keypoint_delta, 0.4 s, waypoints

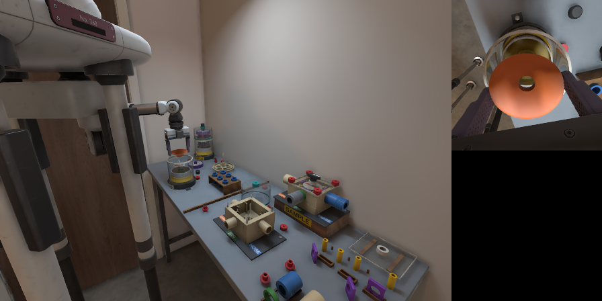R -242 313 976, 0 100 0, 85 0 53, 87. Base. Camera 491, -1 31 95, 100 2 0

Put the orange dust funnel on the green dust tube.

R501535500504501503496501498
